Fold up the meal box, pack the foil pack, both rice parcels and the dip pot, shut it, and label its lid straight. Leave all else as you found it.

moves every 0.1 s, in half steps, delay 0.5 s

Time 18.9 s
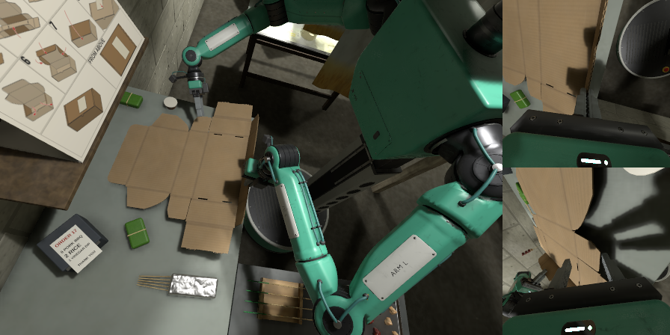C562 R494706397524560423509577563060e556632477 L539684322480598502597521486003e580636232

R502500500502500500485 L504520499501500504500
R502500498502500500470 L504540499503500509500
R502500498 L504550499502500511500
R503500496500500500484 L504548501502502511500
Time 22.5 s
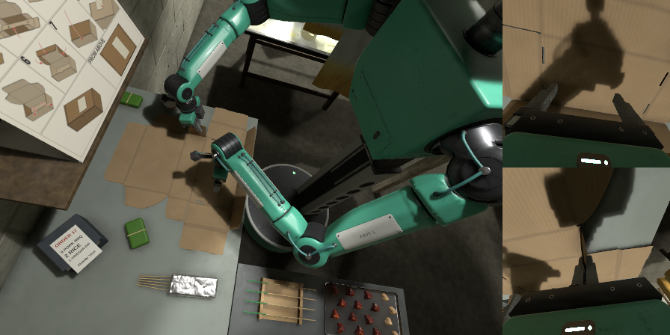C562 R494707384533594495515500599002e530616452 L515712338501600500513500599110e582661273

L503514496
hold
R500492498499500496505
L503520496
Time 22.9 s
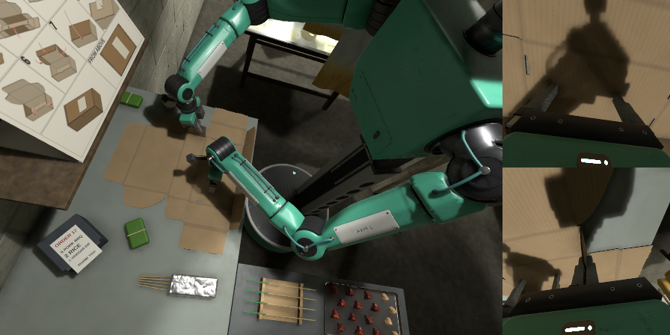C562 R494708384532595495515500599002e530616452 L513719340500600501514499599110e581662275

R503492496500500502500 L503524496
R509492496503500519500 L503526494
R517490497506500536500
R523490496506500544500
R525492496506500544500
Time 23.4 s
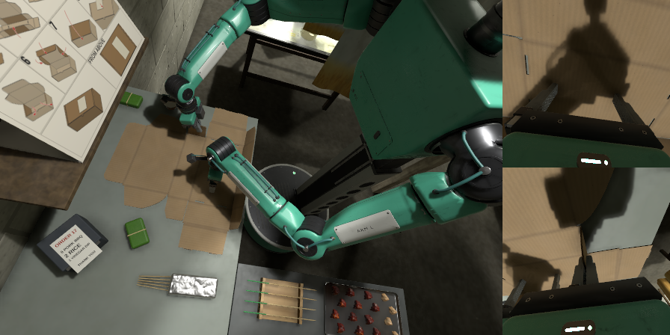C562 R494708384533594495515500599002e530616451 L513719340500600500514500599110e581662276

R525494494507500542500
R527496495505500541500
R529498495505500540500
R532502494505498538500
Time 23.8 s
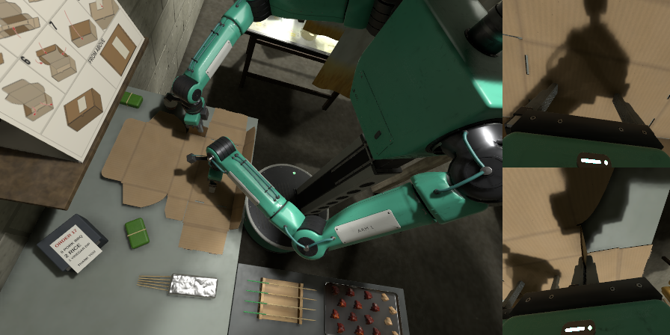C562 R496707384515599498515499599003e531613458 L513719340500600500513500599110e581662276

R534506492503500527500e506516499
R538510493501500514500e505516497
R540516493499498504500e505516497
R540522493e507518497
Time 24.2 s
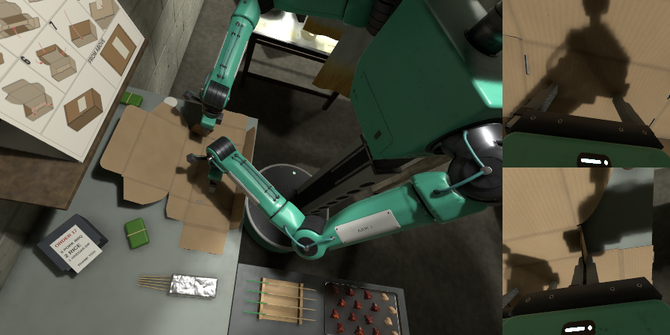C562 R500706383481598503515500599003e533613462 L513719340500600500513500599110e581662276

R538528493e507520495
R534532492e506522491 L503526496
R532536494499500496500
R527536495
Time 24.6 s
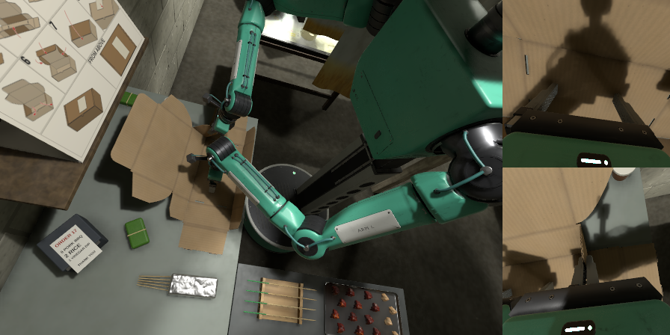C562 R506707382462592506515500599003e535616462 L513719340500600500514500599110e581662276

R517526497
hold
R507510497
hold
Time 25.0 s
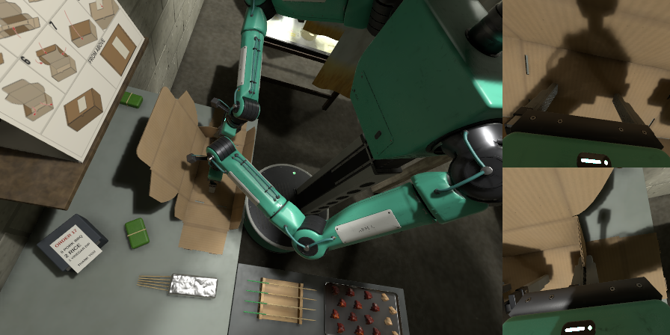C562 R511711382462592506515500599003e536620460 L513719340500600500514500599110e581662276

R504508499498498498490
hold
R504508499 L503520494498500500474
R504514499499500504500 L503494492
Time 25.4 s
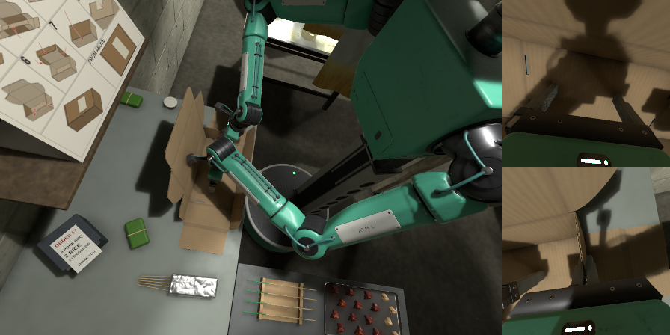C562 R514714381462592506516500599003e536622460 L513719340500600500514500599110e581662276

R506522499500498510500 L502460490500502502460
R506526501502498513500 L500430490500502502468e486484477
R506528501502498513500 L502420490500500502463
R504528501502498511500 L504426487
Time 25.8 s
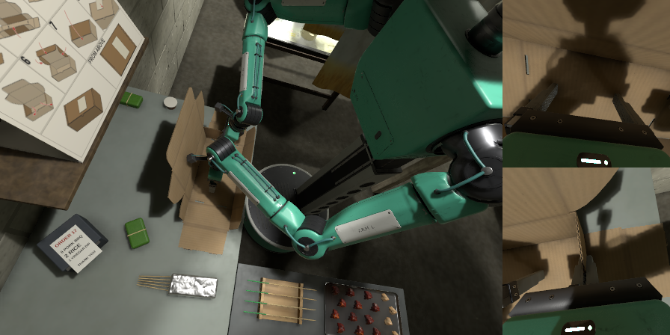C562 R514714381462592506515500599002e536622460 L513719340500600500514500599110e581662276

R502528500502498511500 L513438476499502504487
R502522500e502510490 L531462453500502510500
Re501508492 L552486428503500519494
L567504412504500523500
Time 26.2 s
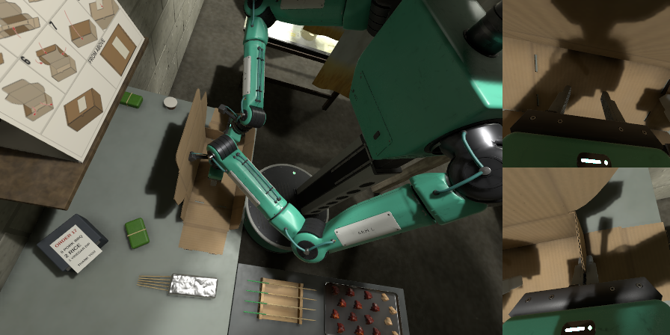C562 R514716381453588507515500599003e538626458 L513709338500600500514500599046e579660272

L572510405504500525493
R504520503500500502500 L572512403504500525500
L570510405503500527497
L570510407503500527500
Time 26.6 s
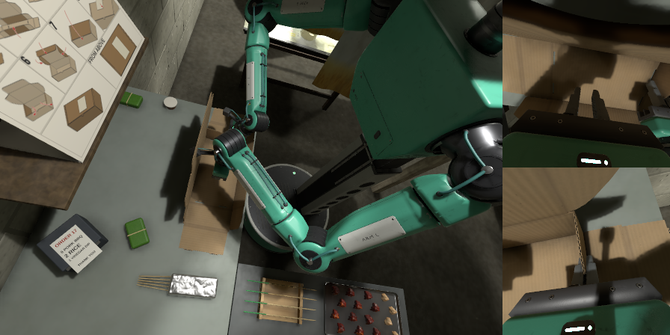C562 R514718381448585508515500599003e538627457 L520698328491600501514500599017e586660260

L565514412504500525495
L539526432503500519500
L510542457502502513500
L479558484e506502501
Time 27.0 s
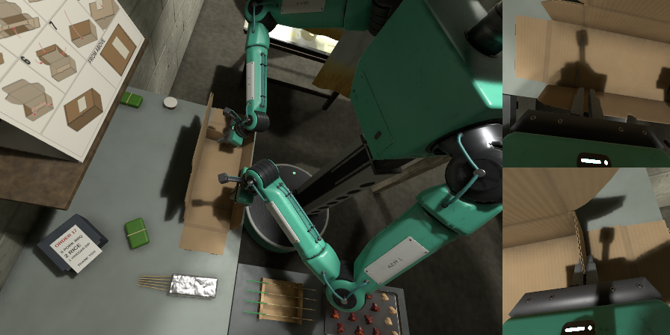C562 R514718381448585508515500599002e538627458 L533700310475597504514500599003e611658236

L460562499500500502500e480518521
L449530503
L447494503
L443474510
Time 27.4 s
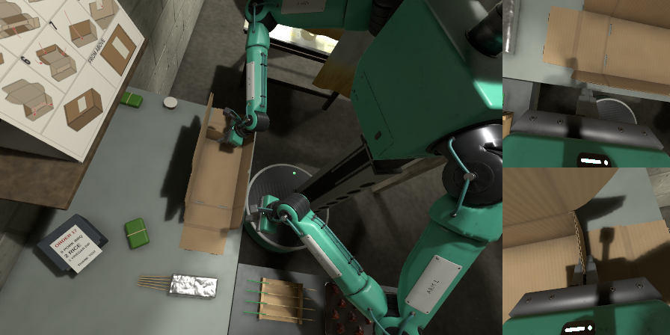C562 R514718381448585508515500599002e538627458 L543706293458591506515500599000e630650223

L446474519
L450476532
L458480543
L472484556
